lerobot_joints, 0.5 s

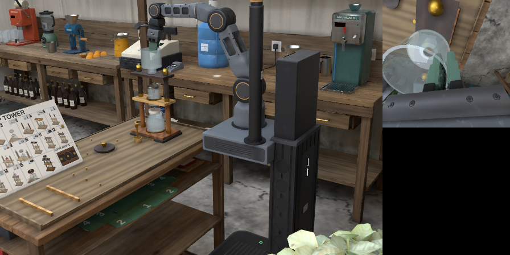R joints -3 19 72 4 79 160, 564 38 430, 18 8 -98, 38 -92 -1, 7. Torso joints 575. Base. Camera -890 1695 833, 56 -75 -34, -81 -59 -4
{"j1.pos": -2.6, "j2.pos": 18.7, "j3.pos": 72.4, "j4.pos": 4.4, "j5.pos": 78.6, "j6.pos": 159.6, "grip.pos": 8, "t1.pos": 574.8, "forward.pos": 0.0, "left.pos": 0.0, "turn_left.pos": 0.0}

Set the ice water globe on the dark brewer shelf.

{"j1.pos": -2.6, "j2.pos": 18.8, "j3.pos": 73.5, "j4.pos": 4.7, "j5.pos": 77.7, "j6.pos": 159.5, "grip.pos": 5, "t1.pos": 574.8, "forward.pos": 0.0, "left.pos": 0.0, "turn_left.pos": 0.0}
